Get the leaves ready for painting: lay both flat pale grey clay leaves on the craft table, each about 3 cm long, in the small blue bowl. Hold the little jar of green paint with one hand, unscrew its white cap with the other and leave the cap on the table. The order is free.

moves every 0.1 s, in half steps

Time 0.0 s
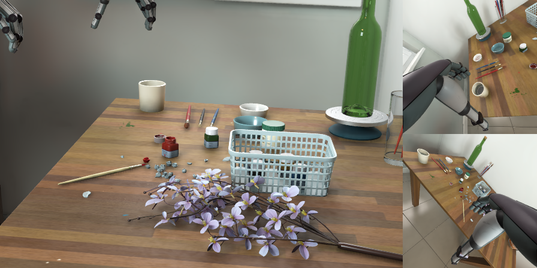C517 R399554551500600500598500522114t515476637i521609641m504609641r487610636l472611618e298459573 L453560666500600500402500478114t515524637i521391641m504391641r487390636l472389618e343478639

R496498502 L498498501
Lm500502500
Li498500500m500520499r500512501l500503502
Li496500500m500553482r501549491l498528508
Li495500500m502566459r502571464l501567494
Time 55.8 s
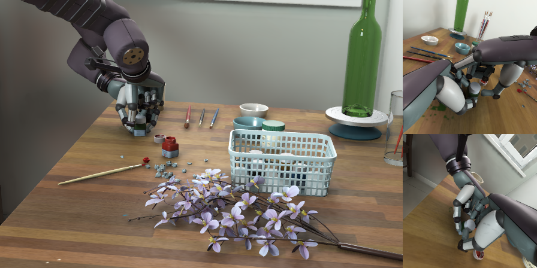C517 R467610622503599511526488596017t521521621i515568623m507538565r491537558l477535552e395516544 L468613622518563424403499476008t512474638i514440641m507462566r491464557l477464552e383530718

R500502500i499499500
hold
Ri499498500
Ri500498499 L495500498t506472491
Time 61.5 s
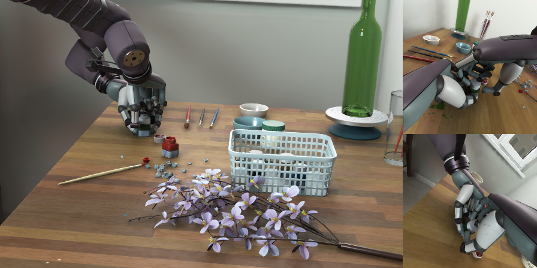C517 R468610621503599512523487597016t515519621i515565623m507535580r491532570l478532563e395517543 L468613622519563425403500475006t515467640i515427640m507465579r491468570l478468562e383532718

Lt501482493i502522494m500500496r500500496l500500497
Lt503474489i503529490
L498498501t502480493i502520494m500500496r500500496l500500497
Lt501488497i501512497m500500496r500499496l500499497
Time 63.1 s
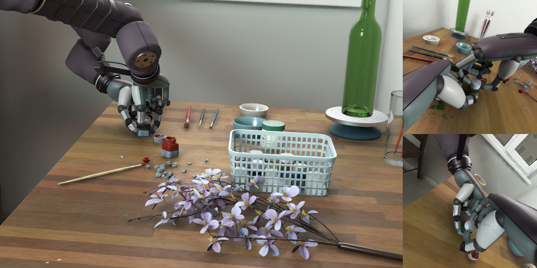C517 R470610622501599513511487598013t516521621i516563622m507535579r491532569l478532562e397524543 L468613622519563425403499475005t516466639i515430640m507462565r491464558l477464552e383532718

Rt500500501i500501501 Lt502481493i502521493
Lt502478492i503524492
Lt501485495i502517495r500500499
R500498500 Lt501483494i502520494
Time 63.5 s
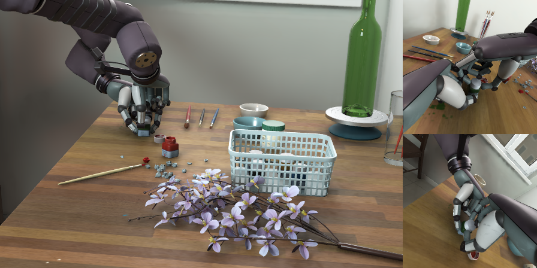C517 R470610621501599513511487599013t516521622i516563623m507535580r491532570l478532563e397524543 L468613622519563425403499475005t516466639i516430640m507462565r491464558l477464552e383532718

R502498499 Lt501480492i501523492
Rt500505500i500495500 Lt501481493i501521493
Rt501505500i500499500 Lt502480492i502523492
Lt502477491i503526491
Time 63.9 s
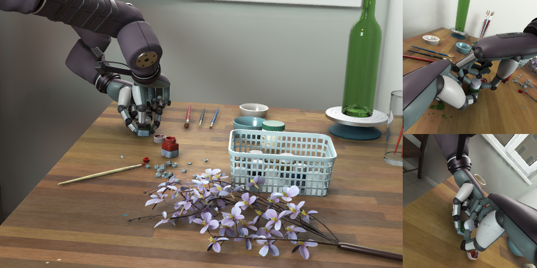C517 R471610621501599513511487599010t516523622i516562623m507535580r491532570l478532563e397524543 L468613622519563425403499475005t516466639i515430640m507462565r491464557l477464552e383532718

R500498500t500502499i501495498 Lt502474489i503529489
Rt500508497i502487494m500500497r500501497l500501497 Lt502476491i503528490
Rt501515494i504481490m500500496r500500496l500500497 Lt501483494i502520493m500500499
Rt501518494i503481490m500500496r500500496l500500497 Li502520494
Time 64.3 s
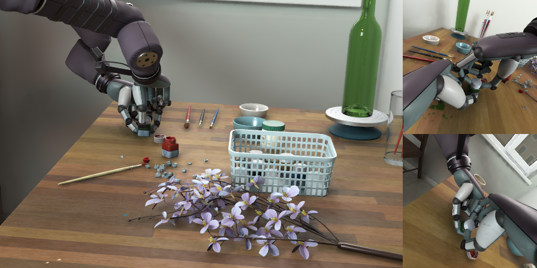C517 R471610621502599513511487599009t516524622i517561622m507535577r491533568l478532560e397524543 L468613622519563425403499475005t517466639i516430640m507462565r491464557l477464552e383532718

Rt501519493i503481490m500500496r500500496l500500497 Lt500486496i501516495
Rt501518494m500500496r500501496l500501497 Lt499489497i500513497
Rm500500496l500501497 Lt500486496i501517495m500500501
Rm500500496r500501497l500501497 Lt501483494i502520494
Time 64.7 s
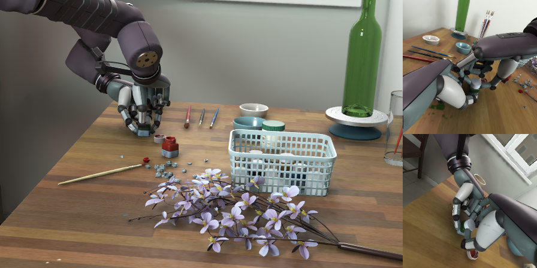C517 R471610621501599513511487599008t516525621i516561623m507535572r491533563l478533557e397524543 L468613622519563425403499475005t516466639i515430640m507462565r491464557l477464552e383531718

Ri504480489m500500496r500501497l500501497 Lt501480493i502524492r500500501
R498498501498498501500 Lt502476490i503528489
R498498501498486501500m500501497r500501497l500501498 L498498501499506498500t502473489i502531488
R500500500500472500500 L499498503499510498500i503531488
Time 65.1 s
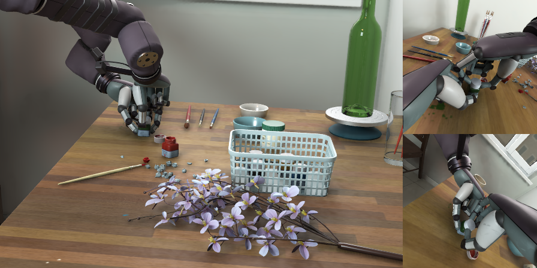C517 R471610621501599512509488599008t516525621i516561623m507536568r491534560l478534554e398524544 L468613622519563425403500476004t517465639i515430640m507462565r491464558l477464552e383531718

R499500503500462500500 L502498504500514500500t501476491i502528490
R499502503500456500500m500501498r500502499l499501499 L502500504500516500500t502475490i504529489
R499500503500454500500 L502498504500518500500t501473488i503530488
R498500501500454500500 L502498504500518500500t500479492i503523492r500500499
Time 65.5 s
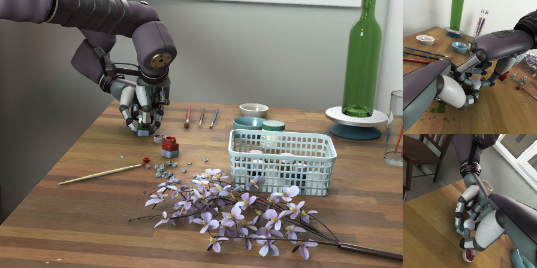C517 R471610621499599512488487598009t519525621i516561623m507537565r491536558l477535552e401531548 L468613622513563423401500484005t518466639i514432639m507462565r491464558l477464552e384529716

R496500502500454500500 L502498504500518500500t498484494i503516495m500500499
R496500502500456500500 L502498504500516500500t497480493i504519495
R497500504500468500500 L499498503500512500500t496482494i503516496
R496500502 Lt496479492i502519495m500500501
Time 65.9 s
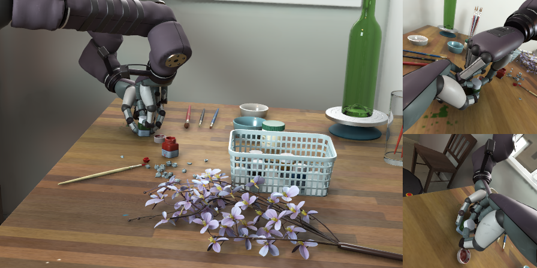C517 R471610621496599512465487593009t520525621i516561623m507537565r491537558l477535552e405536554 L468613622506563423400500492006t519468640i515432639m507462564r491464557l477464552e384527713

R496500502498492501500t496517494 Lt496476491i502522493
Lt497473489i503525491
Lt498470487i504528489r500500501
Li504528490
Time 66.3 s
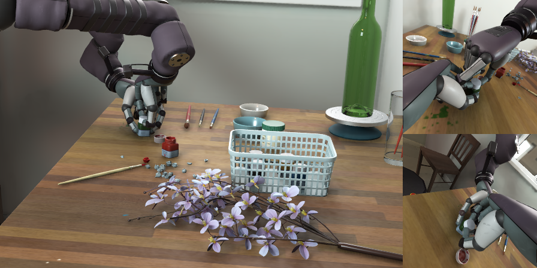C517 R471610621495599511462488592009t520525621i516561623m507537565r491537558l477535552e405536556 L468613622505563423400500493005t519467639i515432639m507462565r491464557l477464552e384526713

R496500502500492500500 L498498501500506500500t497471487
R498500501500478500500 L501498502500510500500
R498500501500474500500t494517494i504480488 L501496502500512500500
R496500502500478500500 L499496503500510500500
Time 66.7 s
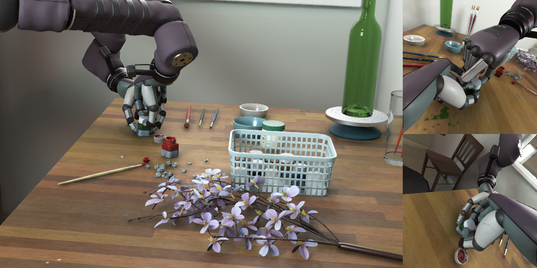C517 R471610621495599511456488589009t521525621i516561623m507537565r491537558l477535552e407537559 L468614622503563423400500496005t519467639i516432639m507462566r491464558l477464552e385526711

R496500500
hold
hold
hold
